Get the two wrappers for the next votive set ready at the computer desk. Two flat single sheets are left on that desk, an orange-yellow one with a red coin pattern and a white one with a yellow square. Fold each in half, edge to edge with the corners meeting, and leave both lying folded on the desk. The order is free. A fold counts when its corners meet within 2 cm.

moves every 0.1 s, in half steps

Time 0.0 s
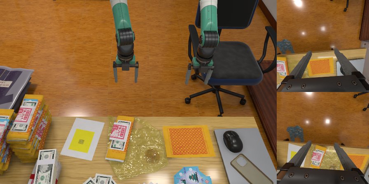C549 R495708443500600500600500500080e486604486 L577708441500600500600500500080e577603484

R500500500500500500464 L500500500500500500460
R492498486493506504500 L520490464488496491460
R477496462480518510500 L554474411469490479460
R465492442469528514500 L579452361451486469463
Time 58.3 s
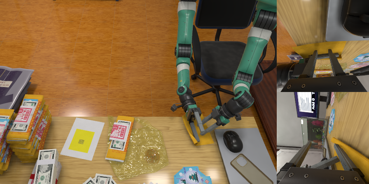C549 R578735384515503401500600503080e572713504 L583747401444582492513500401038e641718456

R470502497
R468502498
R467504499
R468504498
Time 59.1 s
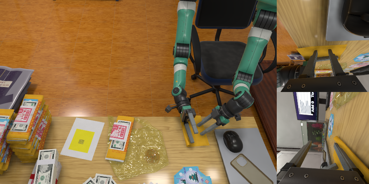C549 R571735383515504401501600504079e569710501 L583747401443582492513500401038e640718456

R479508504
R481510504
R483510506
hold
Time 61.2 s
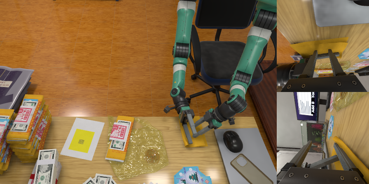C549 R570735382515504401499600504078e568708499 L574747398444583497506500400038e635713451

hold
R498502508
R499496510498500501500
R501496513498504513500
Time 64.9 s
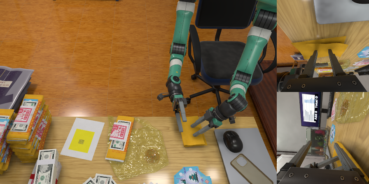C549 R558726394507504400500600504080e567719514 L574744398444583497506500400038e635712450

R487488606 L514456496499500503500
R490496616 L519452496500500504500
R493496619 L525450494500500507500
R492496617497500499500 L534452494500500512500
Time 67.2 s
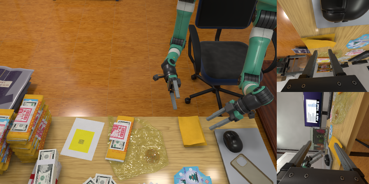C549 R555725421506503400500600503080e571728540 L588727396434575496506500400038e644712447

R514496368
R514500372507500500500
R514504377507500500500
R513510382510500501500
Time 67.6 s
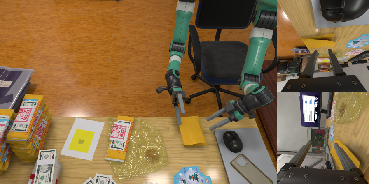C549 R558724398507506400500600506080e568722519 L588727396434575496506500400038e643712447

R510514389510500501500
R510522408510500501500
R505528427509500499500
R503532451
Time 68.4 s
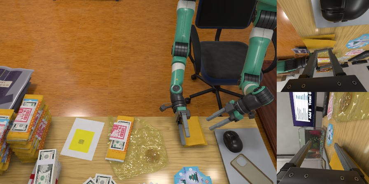C549 R561732377506513401500599513080e566705496 L588727396434575496506500400038e644712447

R500526500
R500526500
R500524500
R498516501
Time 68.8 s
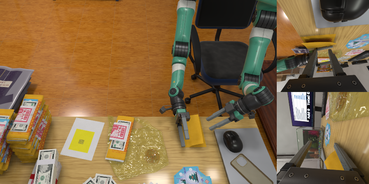C549 R561736377506513401500599513079e565702493 L588727396434575496506500400038e644712447

R498508501
R499496505
R498484508501500502500
R496470512498500501500
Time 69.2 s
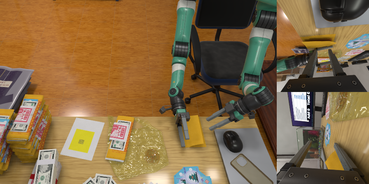C549 R561735377506513401499599513080e565704494 L588727396434575496506500400038e644712447

R491458517496500500500
R489452525493500500500
R486454532493500500500
R490468527
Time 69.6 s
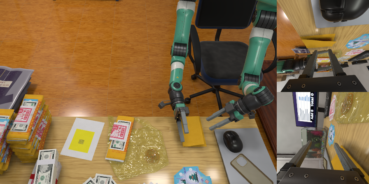C549 R559728381507510401499600510080e566711502 L588727396434575496506500400038e644712446

hold
hold
hold
hold
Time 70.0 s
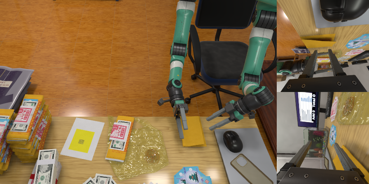C549 R558726383507509401499600509080e565712504 L588727396434575496506500400038e644712447

R501500544497502499478 L482514490500502496500
R502500588496504500500 L462526479501504490500
R501500626496504500500 L445536470502504487500
R500498635496504500500 L443538471501504486500
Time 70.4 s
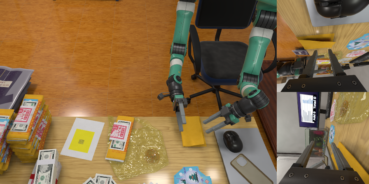C549 R558726394505507400499600507058e567720516 L583731393437577498504501400038e640709444

R501496633495504499500 L446536469499504487500
R503496632493504500500 L452536471499504487500
R506500625493502500500 L464540482
R514508613493502500500 L476542491499500494500
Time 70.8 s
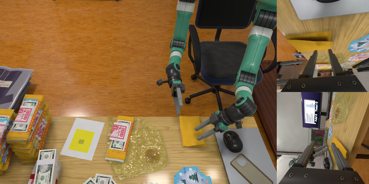C549 R558726417503505400500600505058e571728538 L574737388442582500502501400038e634703440

R533530578493500500500 L487544498
R550550544 L490542499498500497500
R553556517496500500500 L492534498
R546548507 L495522499499500498500
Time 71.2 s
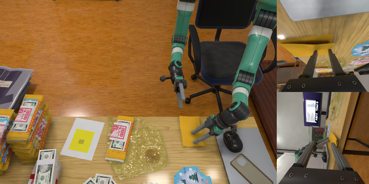C549 R564732427502501400500600501058e575729549 L572744388444583499502500400038e632703441

R538540505497500499500 L497514499
R534540505 L500512500
R527542498 L500512500
R518542491 L500512500
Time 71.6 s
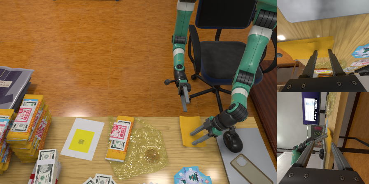C549 R571740428502501400500600501058e575729550 L572747388444583499502500400038e632704441

R513542483 L500512500
R507544477 L500510507
R502544473 L500510516
R499532479 L500510528
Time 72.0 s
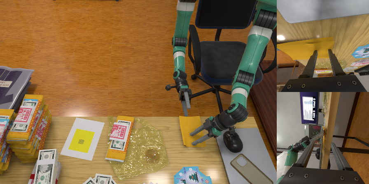C549 R572747424503500400500600500058e574729545 L572747388444583498502499400038e632705442

R501516490 L500510542
L500510554
L500510558503500501500
L501510560
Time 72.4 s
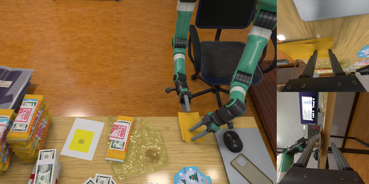C549 R572749423502500400500600500058e574729542 L571747395444583498502499400038e633710447

L502510562
L501510563
L501510563
L501510560
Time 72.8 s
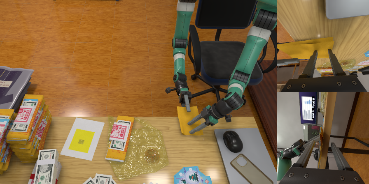C549 R572749423502500400500600500058e574729542 L571747404443582498503500400038e635715454

L501510556502502499500
L500510547
L501510537
L501510525502500499500
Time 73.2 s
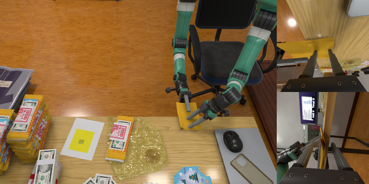C549 R572749423502500400500600500058e574729542 L571747411443582498502499400038e636718459

hold
hold
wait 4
R501500506
hold
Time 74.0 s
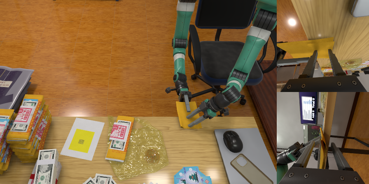C549 R572749423502500400500600500058e574729543 L571747412442582498503500400038e636719460

hold
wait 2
R499502503500500500460
R499502503500500500460
R499502503500500500460
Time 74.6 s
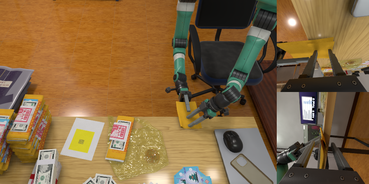C549 R572749423502500400500600500056e574729543 L571747412442582498503500400038e636719460

R499500503500500500460
R501500502500500500460
hold
hold
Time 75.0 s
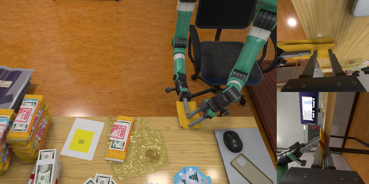C549 R572749423502499400500600499002e574729543 L571747412442582498503500400038e636719460

hold
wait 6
L502504508
L503492505
L511476498500500500500
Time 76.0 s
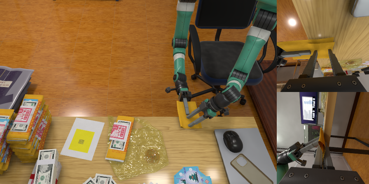C549 R572749423502499400500600499002e574729543 L571747413443582499503500400038e636719460

L525462483500500504500
L540456469500500507500
L550456463501500509500
R501500502500500500500 L556458466499502510500
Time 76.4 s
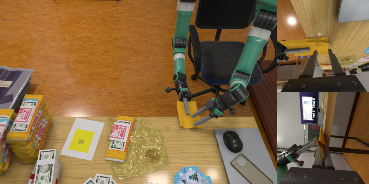C549 R572749423502499400500600499002e574729543 L577740409440580498503500400038e638717457

R501494502496500500500 L561460470500502512500
R501484502491500496500 L567464476500500512500
R498474501487500489500 L567466480501500513500
R497466499483498475500 L558474484500500512500
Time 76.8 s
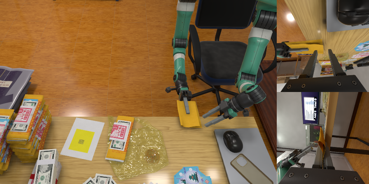C549 R572747424503495400502600495002e574729543 L588733404434575498502500400038e644717453

R497460499480496456500 L536484490
R500456500481494437500
R500458500489490420500
R500462500493488408500
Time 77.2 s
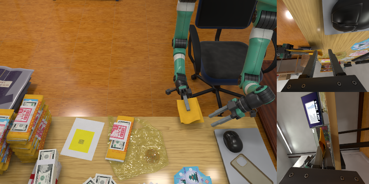C549 R572739423502485401534593487002e574728542 L593731403432573499502500400038e647717453

R500466500498484401500
R500470500501484397500
R500474500501482394500
R500482500502482391500
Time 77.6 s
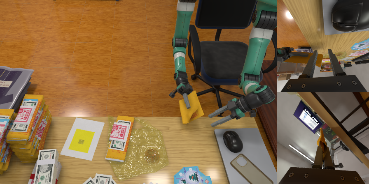C549 R572734423502484401582557493002e574729544 L593731403432573499502500400038e647717453

R500490500500482388500
R500498500501482385500
R500504500500482383500
R500510500501482385500
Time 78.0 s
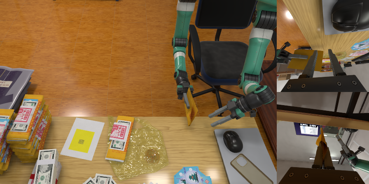C549 R572733423502484401600493503002e574729544 L593731403432573499502500400038e647717453

R500516500500482388500
R500522500501482390500
R500528500500482392500
R500532500501482397500
